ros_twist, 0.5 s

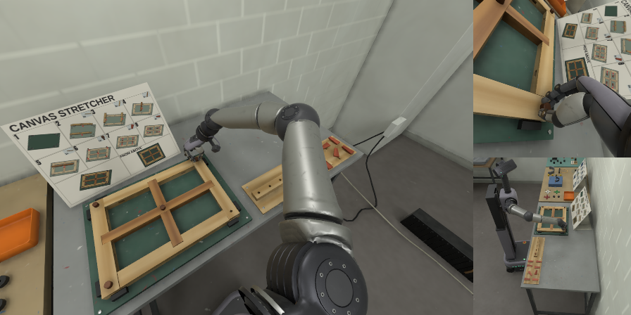R 573 -272 39, 0 -4 -100, 64 76 -3, 9, tips 13 26 104, 20 46 106, 6 49 105, -8 36 47. Base. Head -43 48. Camera 107 -56 587, 49 -46 -74, -68 -73 0

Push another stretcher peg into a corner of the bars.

twist: {linear: {x: 0.000, y: 0.000, z: 0.000}, angular: {x: 0.00, y: 0.00, z: 0.00}}
gripper: {position: 0.028}
thumb: {thumb_x: -0.001, thumb_y: -0.026, thumb_z: 0.002}
index: {index_x: 0.004, index_y: 0.036, index_z: 0.001}
middle: {middle_x: 0.000, middle_y: 0.026, middle_z: 0.002}
ring: {ring_x: 0.000, ring_y: -0.001, ring_z: 0.007}
cmd_vel: {linear: {x: 0.000, y: 0.000}, angular: {z: 0.000}}
head: {pan: 0.00, tilt: 0.00}
